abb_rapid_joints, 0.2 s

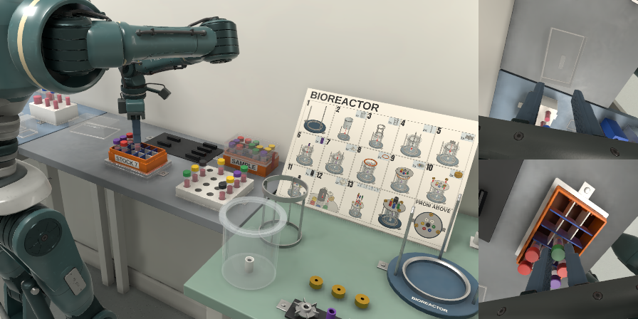R joints 89 31 -111 118 -101 71 -46, 350 -92 92, -1 0 -100, -71 -70 1, 19. L joints 106 46 -112 101 -81 78 -28, 467 216 202, 0 0 -100, -99 -16 0, 40. Torso joints 488. Base. Camera -475 -871 578, 79 42 -44, 49 -87 5
T_ROB_R: MoveAbsJ [89.0,31.3,-111.4,117.7,-100.8,71.2,-46.3], vmax, fine, tool0;
T_ROB_R: g_MoveTo 19.2;
T_ROB_L: MoveAbsJ [106.5,45.6,-112.4,101.5,-80.6,77.7,-28.1], vmax, fine, tool0;
T_ROB_L: g_MoveTo 39.6;
Set_torso [487.9];
Set_base [0.0,0.0,0.0];

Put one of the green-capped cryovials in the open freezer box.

T_ROB_R: MoveAbsJ [88.0,31.0,-112.0,117.1,-102.0,70.6,-46.2], vmax, fine, tool0;
T_ROB_R: g_MoveTo 15.1;
Set_base [-0.1,0.0,0.0];
